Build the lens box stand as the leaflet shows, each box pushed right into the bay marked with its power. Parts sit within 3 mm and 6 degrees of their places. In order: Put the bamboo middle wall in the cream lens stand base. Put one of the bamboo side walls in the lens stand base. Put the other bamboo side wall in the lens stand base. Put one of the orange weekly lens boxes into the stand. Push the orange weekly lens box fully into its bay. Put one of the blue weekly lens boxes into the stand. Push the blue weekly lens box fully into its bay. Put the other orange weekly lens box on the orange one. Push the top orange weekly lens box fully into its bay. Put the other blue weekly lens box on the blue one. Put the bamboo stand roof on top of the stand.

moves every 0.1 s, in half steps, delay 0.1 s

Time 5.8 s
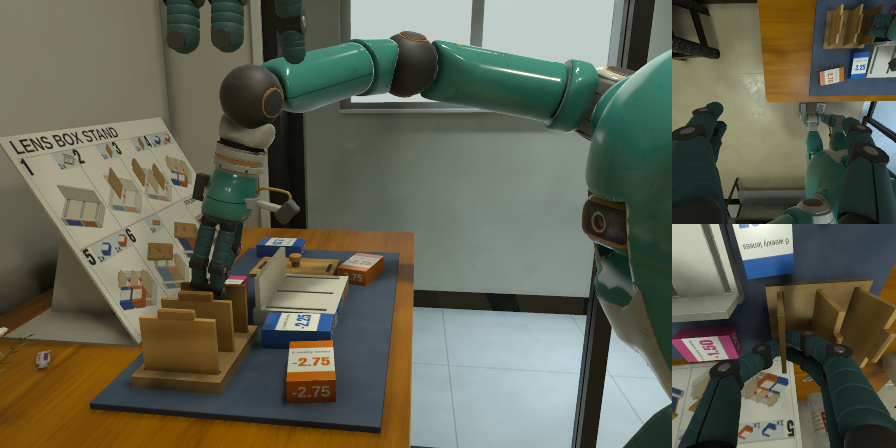C514 R461560405475597498487494401000t500490645i512507646m488507646e526493461 L487493337500600500520500598126t500575645i512426647m488426647e535469291

R502456502
R514434512e513456518
R531424528500500502500e521440543
R551426545501500504500
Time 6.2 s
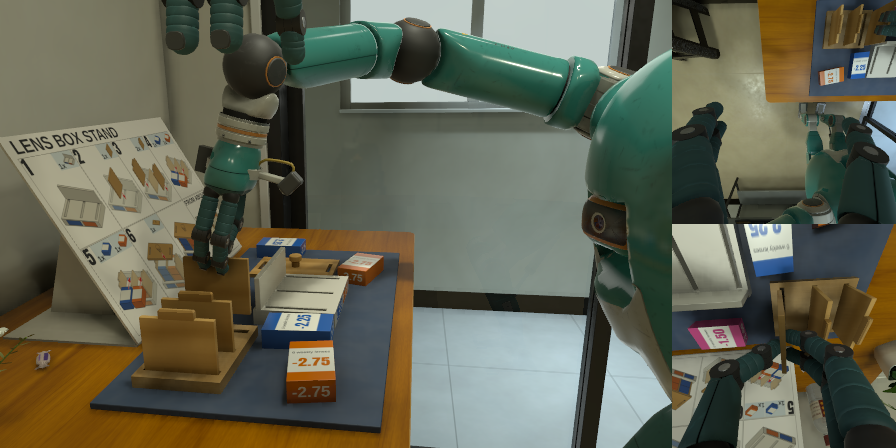C514 R464547408474597498487494401000t500490645i512507646m488507646e528485465 L487493337500600500520500598126t500575645i512426647m488426647e535469291

R568440558501500506500
R579456567501500506500
R581470568501500506500e551458595
R575494565501500504500e547472582
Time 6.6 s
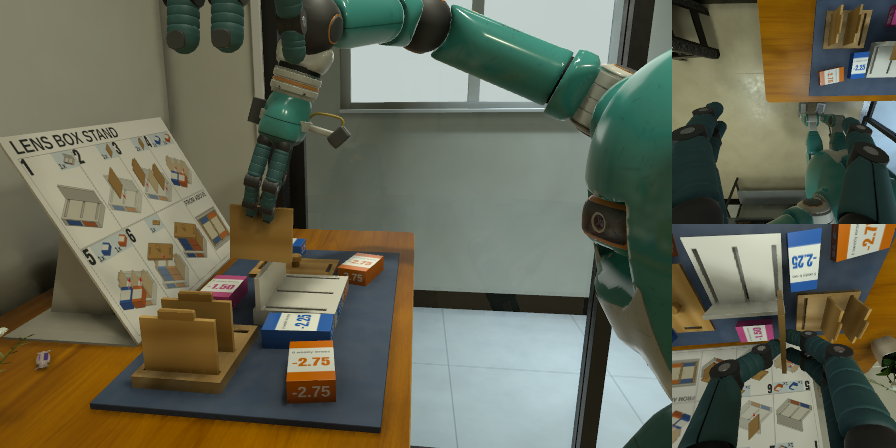C514 R479537421469595498488494401000t500490645i512507646m488507646e537474485 L487493337500600500520500598126t500575645i512426647m488426647e535469291

R565520557501500504500e539490571
R549546539e522508549
R530562526e507520531
R514556512e496520513
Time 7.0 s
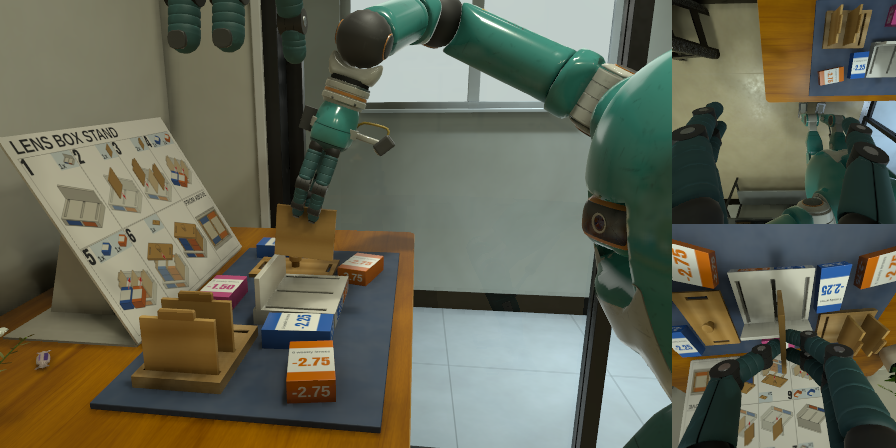C514 R490545430467594498488494401000t500490645i512507646m488507646e543475497 L487493337500600500520500598126t500575645i512426647m488426647e535469291

R505542503
R502526500
R500516500
R500508500500500502500
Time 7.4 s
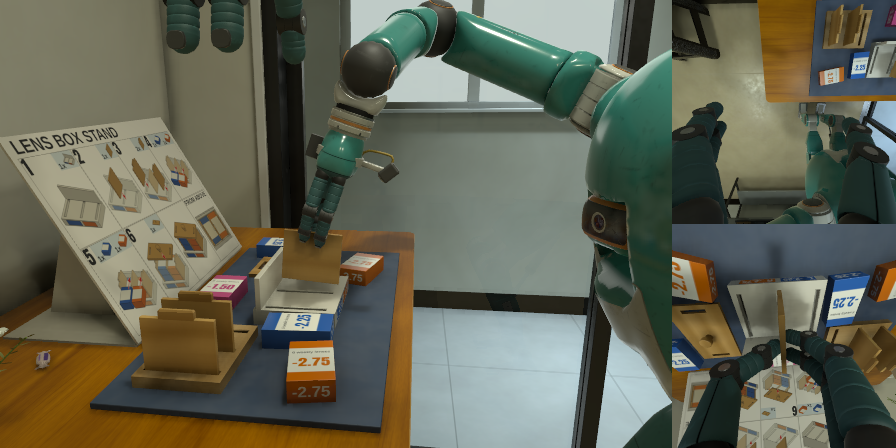C514 R491552431468595498488494401000t500490645i512507646m488507646e541477497 L487493337500600500520500598126t500575645i512426647m488426647e535469291

hold
hold
hold
R490502502502500500500
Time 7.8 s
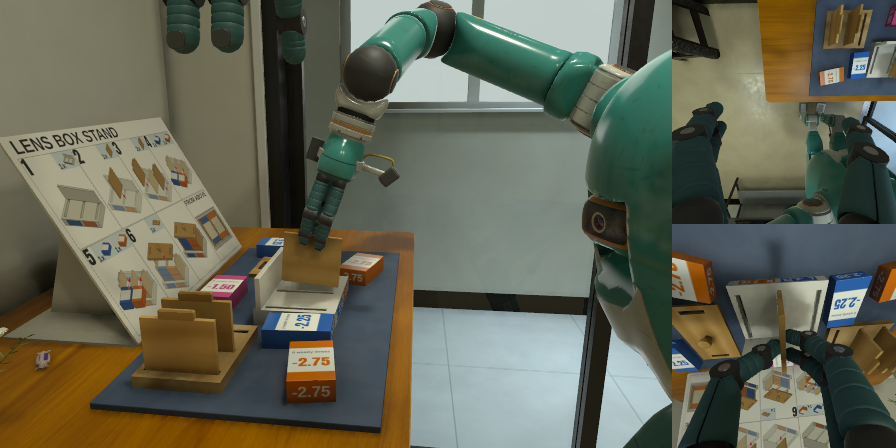C514 R491552431467594498488494401000t500490645i512507646m488507646e541477497 L487493337500600500520500598126t500575645i512426647m488426647e535469291

R482506501
R486508500502500500500
R494506501
R500508500
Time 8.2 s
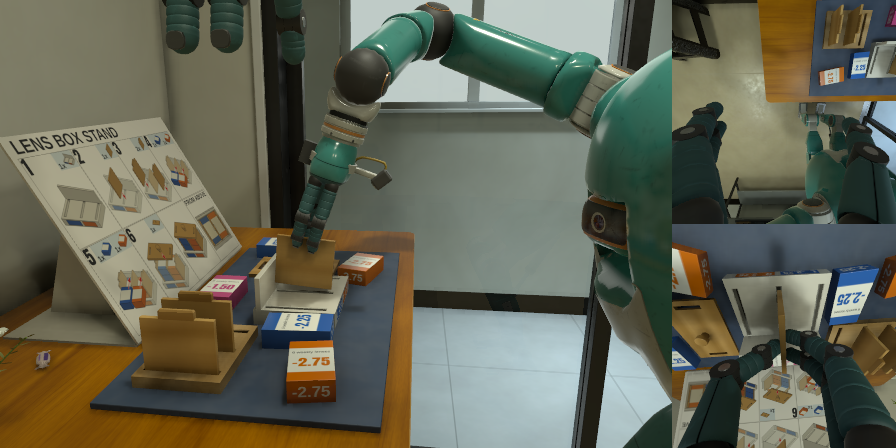C514 R488553431467594500488495401000t500490645i512507646m488507646e540478496 L487493337500600500520500598126t500575645i512426647m488426647e535469291

R502510500
R502510500
R500508500500500498500
R498510500499500494500
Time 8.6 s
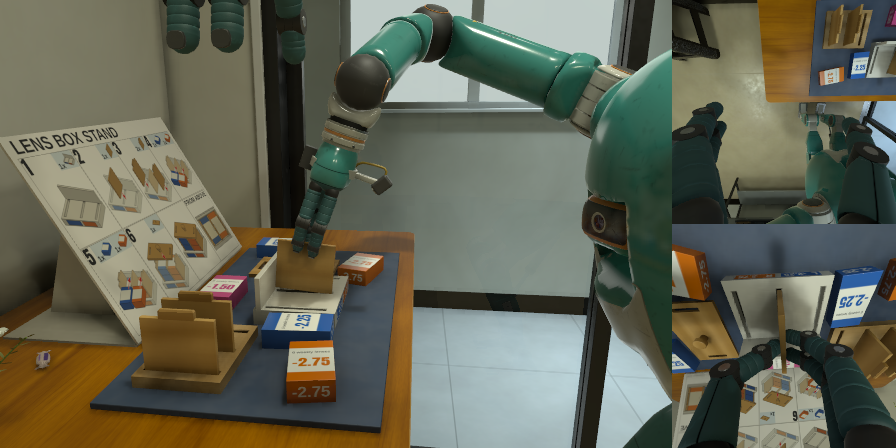C514 R488555431467594500488495401000t500490645i512507646m488507646e540479496 L487493337500600500520500598126t500575645i512426647m488426647e535469291

R494512501498500490500
R492514501498500488500
R492516501499500492500
R496510501499500496500
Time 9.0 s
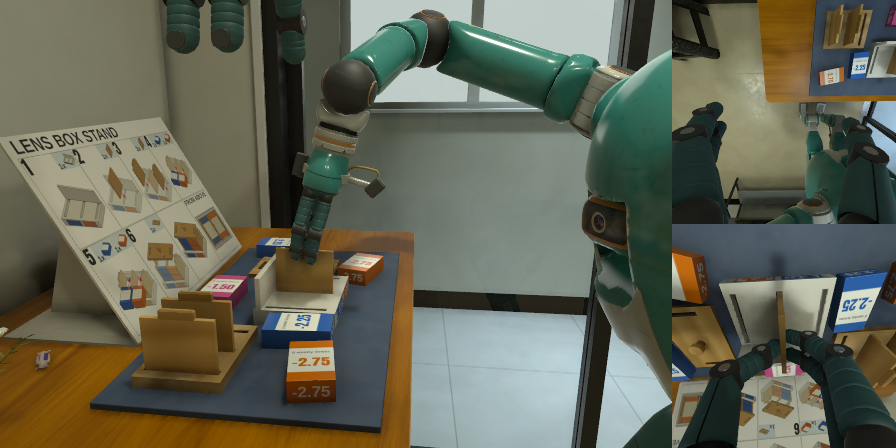C514 R487558431474597499487495401000t500490645i512507646m488507646e538482495 L487493337500600500520500598126t500575645i512426647m488426647e535469291

hold
R500500500
hold
Rt500522488i500483491m500483491
Rt500508497i500494498m500494498
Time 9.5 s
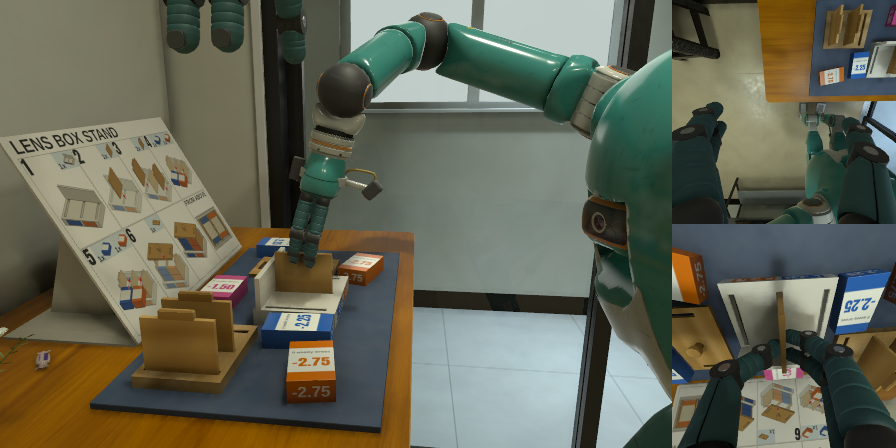C514 R487559431475597498487495401000t500490645i512507646m488507646e538483495 L487493337500600500520500598126t500575645i512426647m488426647e535469291

R500498500t500499500i500501500m500501500
R500496500t500498500i500502500m500502500
R500492500t500497500i500503500m500503500
R500478500t500496499i500504499m500504499
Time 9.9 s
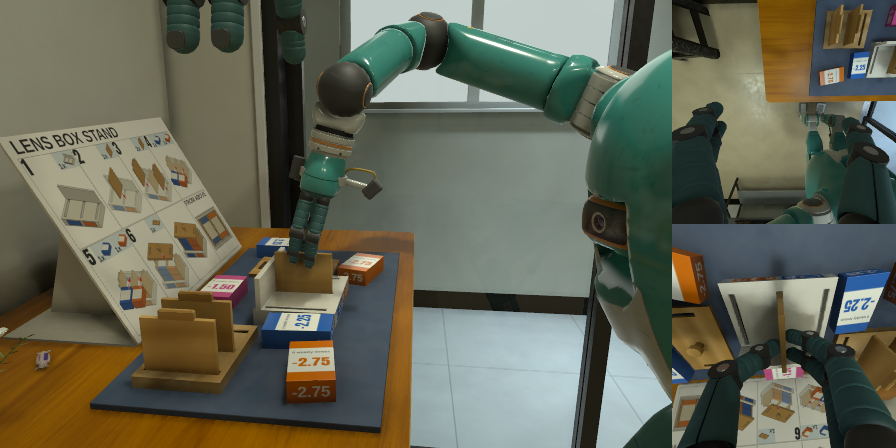C514 R487558431475597498487495401005t500487645i512510647m488509647e538482495 L487493337500600500520500598126t500575645i512426647m488426647e535469291

R497466496t500490500i500510500m500510500
R486468478t500493500e497482478
R475482455e480490450
R456488428e466504426
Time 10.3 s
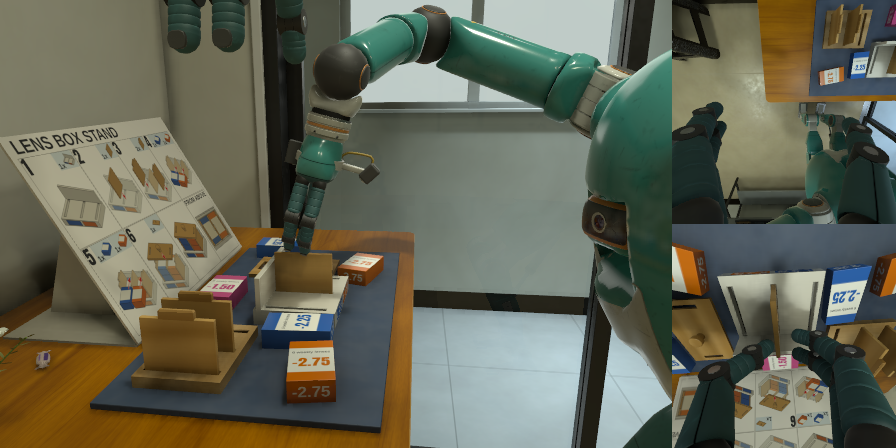C514 R484552427475597498487495401021t500480645i512518647m488518647e537480490 L487493337500600500520500598126t500575645i512426647m488426647e535469291

R445486407e461512407
R440486398e463516390
R439486396e472516383
R440486400498500500500
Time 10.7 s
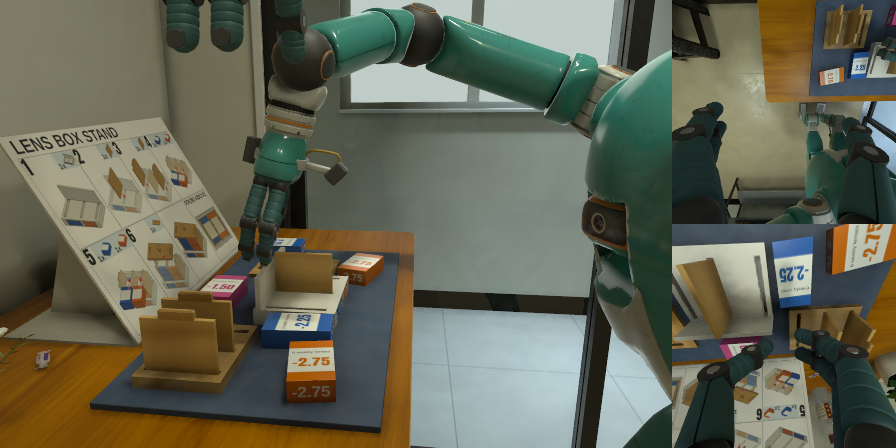C514 R474549409475597499487495401023t500480645i512519647m488519647e531482474 L487493337500600500520500598126t500575645i512426647m488426647e535469291

R443486404498500500500
R451492419
R457496434
R463500445
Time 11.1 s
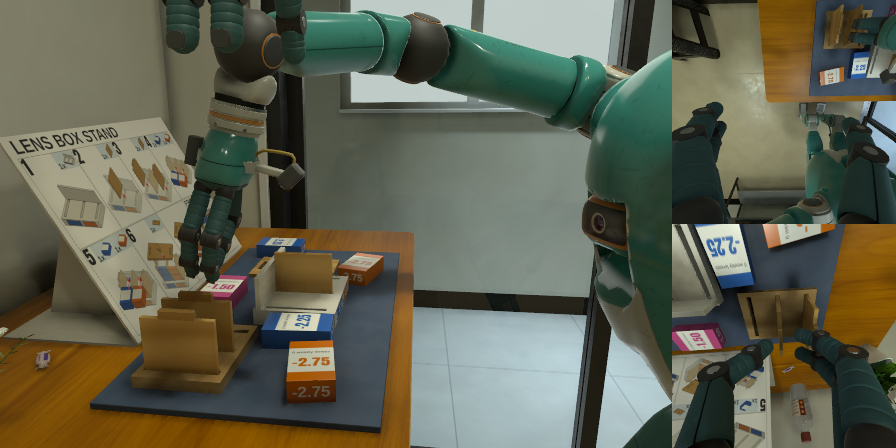C514 R462547388476597498488495401023t500480645i512519647m488519647e528490443 L487493337500600500520500598126t500575645i512426647m488426647e535469291

R471508456
R479514469
R487514484
R493510495500502500500
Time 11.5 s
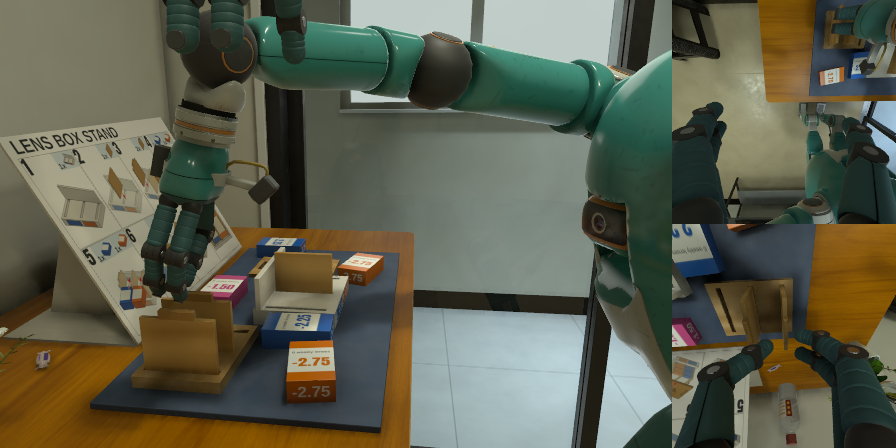C514 R457549380476597498488494401023t500480645i512519647m488519647e532498426 L487493337500600500520500598126t500575645i512426647m488426647e535469291

R496504501
R500502500
hold
hold
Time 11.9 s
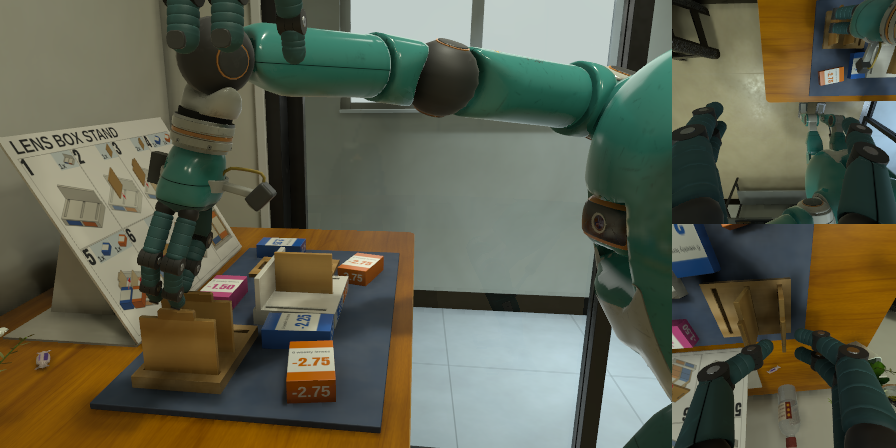C514 R457550380476597498487494401023t500480645i512519647m488519647e532499425 L487493337500600500520500598126t500575645i512426647m488426647e535469291

R500516500t500502501i500497500m500496500
R498532498500498502500t500504501i500495500m500495500
R498536498t500504500i500495500m500495500
R500530500t500506500i500495500m500495500
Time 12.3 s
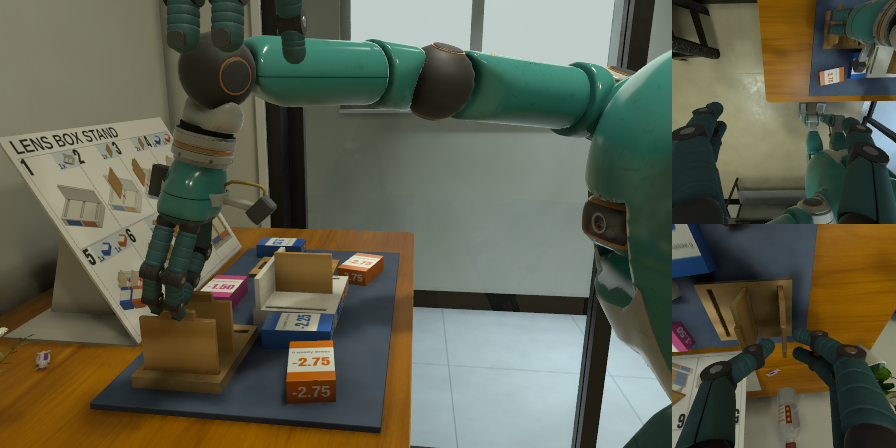C514 R457555380475597498488494401016t500482646i512516647m488515647e531501427 L487493337500600500520500598126t500575645i512426647m488426647e535469291

R500516500t500506500i500495500m500495500
Ri500495500m500495500
Rt500505500i500495500m500495500
Rt500506500i500495500m500495500
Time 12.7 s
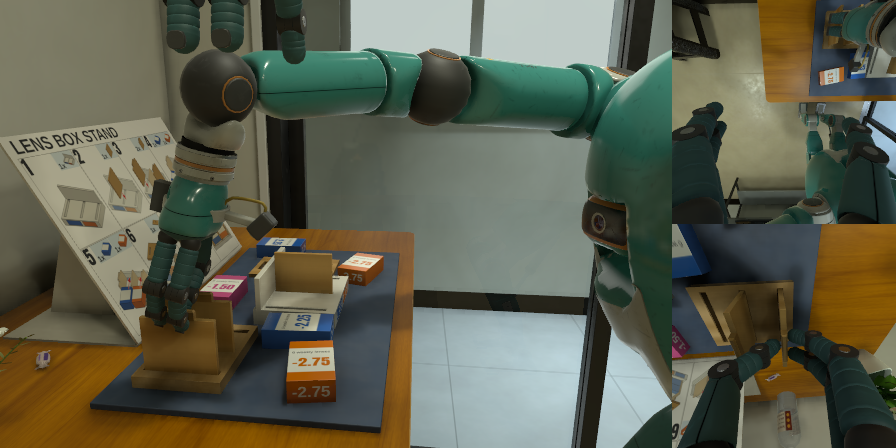C514 R457557380475597498488494401005t500488646i512511647m488510647e531502427 L487493337500600500520500598126t500575645i512426647m488426647e535469291

Rt500506500i500495500m500494500
Rt500506497i500495498m500495498
Rt500517490i500486493m500486493
R500502500t500527482i500478487m500478487
